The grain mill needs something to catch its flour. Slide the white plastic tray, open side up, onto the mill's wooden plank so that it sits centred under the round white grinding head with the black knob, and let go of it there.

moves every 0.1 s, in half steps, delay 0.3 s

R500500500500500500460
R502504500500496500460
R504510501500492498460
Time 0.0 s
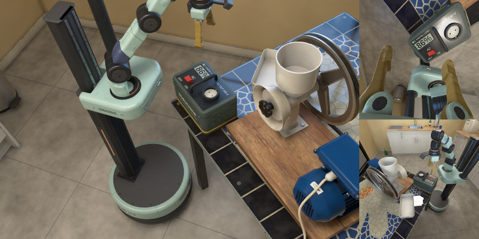C552 R488720507500600500462500408100e447688497

R508522503501486496500
R515532504501476494500
R519540506501470492460
R525542507501466490474
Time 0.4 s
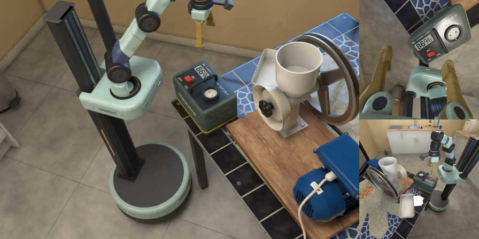C552 R489722508501600500467501406092e445687497

R529542506501464488500
R531540508501464488500
R533538508501464488500
R535536510499464488500
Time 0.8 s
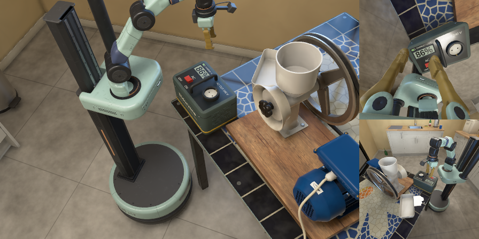C552 R494731509507600502490502400042e442685496

R535536510499466488500
R538536511497466488500
R537536509497466488500
R539536509497464488500
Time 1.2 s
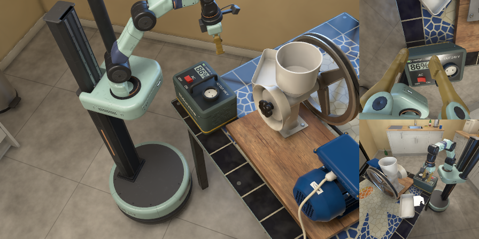C552 R502739511514599504517501401042e444686497

R539538509497464488500
R538538511497466488500
R538540511494466487500
R537540509494466487500
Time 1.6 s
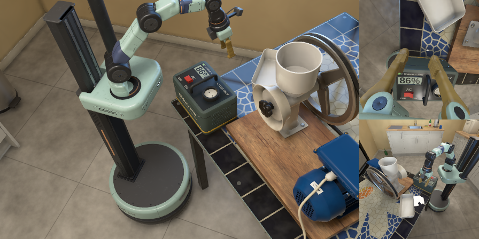C552 R510748513521598506541496409042e448690498

R537540509492466487500
R537538509492466487500
R537536509492466487500
R537534509492466487500
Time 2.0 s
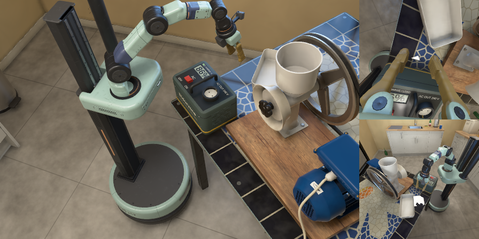C552 R518756515527596507562488422042e452694499

R537530509492466485500
R537528509490468485500
R535528510490470487500
R533530510490470487500
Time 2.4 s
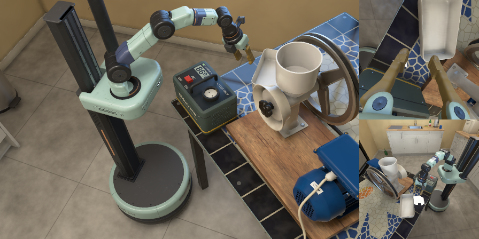C552 R526764518535593510579476444042e456700500

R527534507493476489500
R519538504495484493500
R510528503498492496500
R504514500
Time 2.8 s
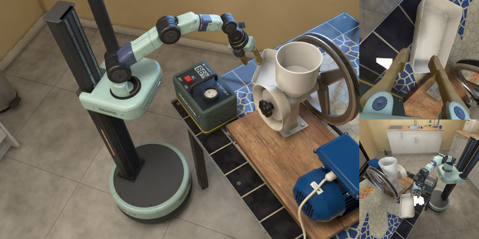C552 R532770519540591511586467461042e460707501

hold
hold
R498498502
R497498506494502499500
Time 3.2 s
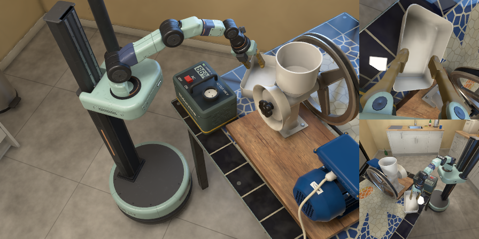C552 R534774520541591511587465464042e461709501

R495500511489504495500
R492500519483506492500
R491498525479508491500
R488500532474510489500
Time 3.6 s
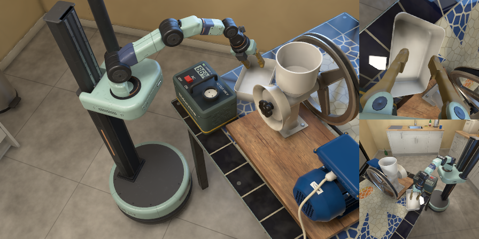C552 R533774521543590506585462464042e461709503

R488504536474512487500
R488516536474510489500
R492528531479508491500
R496542517489506495500
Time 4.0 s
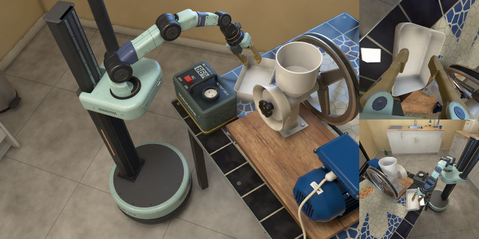C552 R531775528550585486579448466042e458710512

R503558506
R512572499500502502500
R517512504498500502500
hold
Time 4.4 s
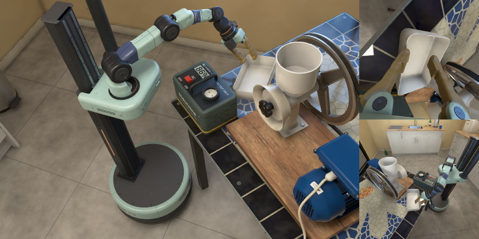C552 R528777532553582479576443468039e457718518

R516512500500500498497
hold
hold
hold
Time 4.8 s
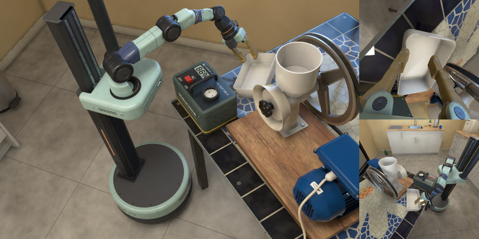C552 R529777532552583478576444468041e457718518

R504508498
R504506498
R504504498
R502502498
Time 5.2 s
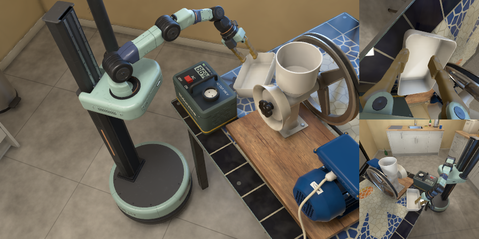C552 R529777532553582478576443468041e457717518

R502502498
R506500497500500502504
R509500495
R513498492
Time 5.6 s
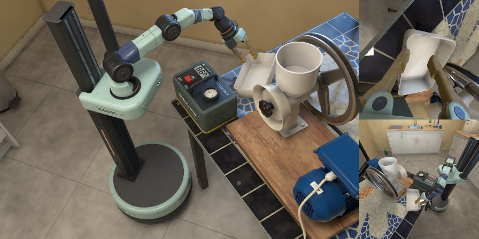C552 R529777532553582478576443468038e457717518

R513496492
R511490493
R505486495
R495482495502500504500
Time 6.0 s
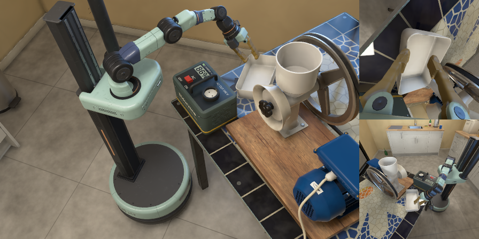C552 R532776531552583478576444468042e458721517

R485482494505500509500
R477486493506498513500
R473494491506498513500
R477500493503500512500
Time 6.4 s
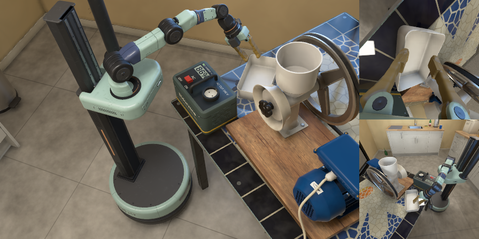C552 R531773530549585480578447467042e458718516

R483504496503500508500
hold
hold
hold
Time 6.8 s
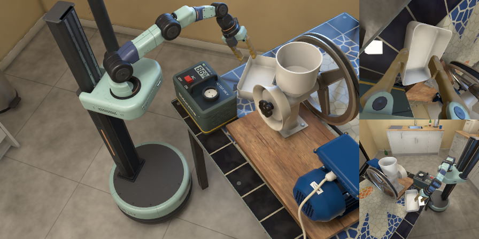C552 R526772529542589483582454466042e457712514

R500520498
R502540498
R504552498
R506556497
R506550497
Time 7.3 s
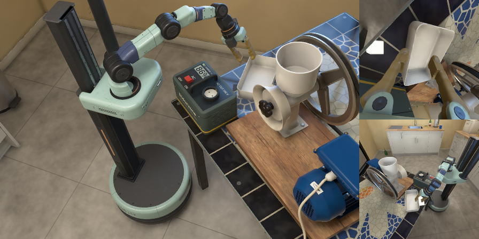C552 R526775529542589483582454466042e458714514

R504540500500502498460
R502526500500502498460
R502514500500500500460
R502504500500498500462
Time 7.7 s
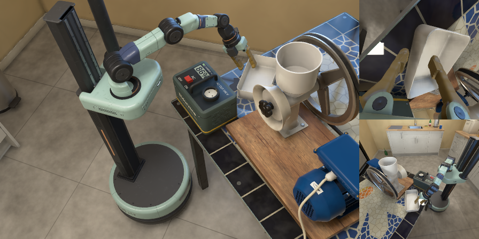C552 R527786528542589483582454466042e459720515

hold
R500498500500500500500
hold
hold
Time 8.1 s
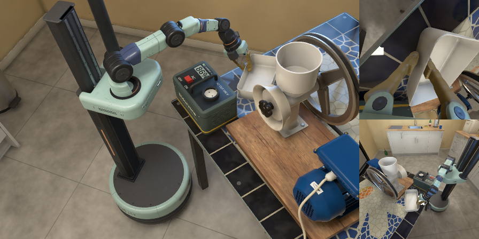C552 R528789528543589483582454466002e460722515

hold
R498484498
R496468497
R493454495500498504500
R489446493503496506500
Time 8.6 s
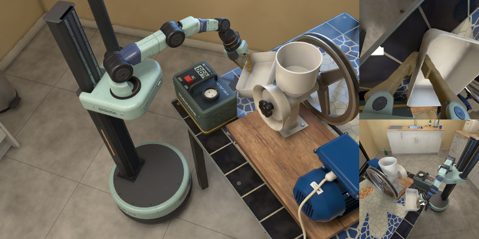C552 R528789528542589482582454466002e460721515

R489448493503494506500
R489458493500496504500
R494476497
R498492498500500502500
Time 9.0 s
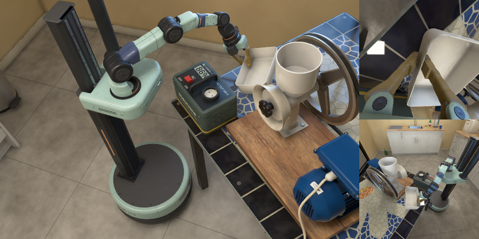C552 R526779527541590485584457467002e458712513

R500498500
hold
R498496498
R493478495500496502500
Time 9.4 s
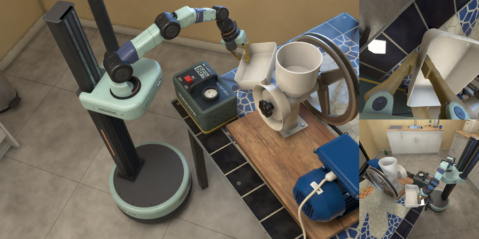C552 R525774527539591486585459468002e458710512

R487456492501494506500
R476436485501492510500
R465422480503490512500
R456414473504488514500
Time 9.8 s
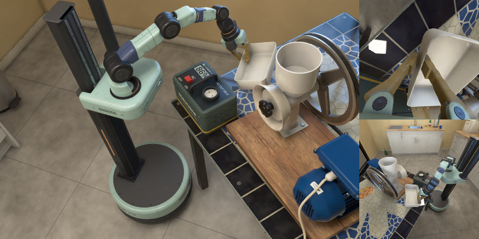C552 R524771526538592487586460470002e457707511

R449412466502488516500
R440418459502488516500
R434428454502490516500
R429438444502490516500
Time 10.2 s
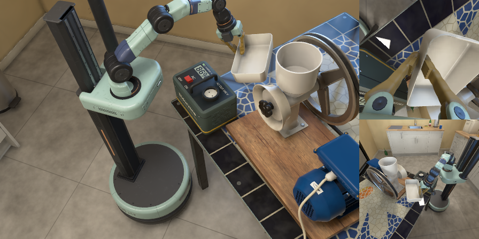C552 R515753521530595492592469476002e451695505

R427450434502488514500
R432464424500486514500
R439476413499486512500
R452488403499484510500
